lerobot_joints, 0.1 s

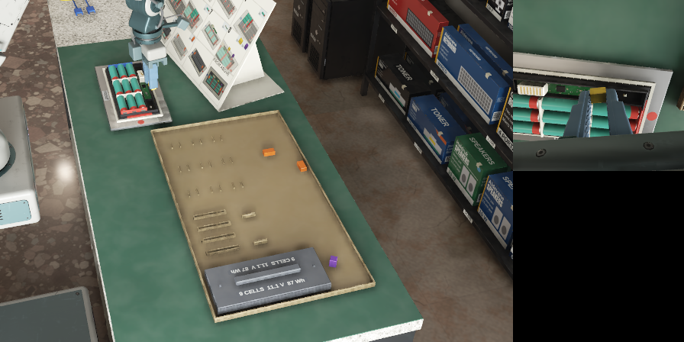R joints -23 33 7 111 -6 36 23, 477 229 64, 1 1 -100, 19 -98 -1, 17. Torso joints 549. Base. Camera 219 -1300 1105, 25 71 -65, 95 -30 4
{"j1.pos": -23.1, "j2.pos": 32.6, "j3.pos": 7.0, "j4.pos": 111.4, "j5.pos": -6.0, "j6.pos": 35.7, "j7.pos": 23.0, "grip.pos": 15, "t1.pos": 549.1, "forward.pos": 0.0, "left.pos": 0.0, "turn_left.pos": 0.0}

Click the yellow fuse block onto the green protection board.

{"j1.pos": -27.7, "j2.pos": 33.0, "j3.pos": 4.0, "j4.pos": 112.1, "j5.pos": -3.7, "j6.pos": 34.4, "j7.pos": 33.8, "grip.pos": 0, "t1.pos": 549.1, "forward.pos": 0.1, "left.pos": 0.0, "turn_left.pos": 0.0}
